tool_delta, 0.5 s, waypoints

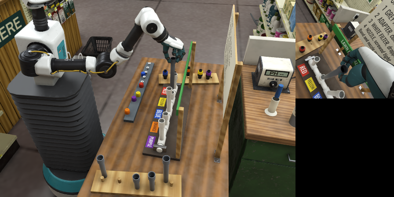R 92 623 984, 0 100 0, 96 0 29, 20, tips 15 30 124, 24 66 125, 6 64 125, -10 43 56, -22 41 51. Base. Camera 906, -2 65 76, 100 3 0

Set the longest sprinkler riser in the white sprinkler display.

R503501521500500500486t501512496i499492498m500494498r500500500l500501500 B500500500
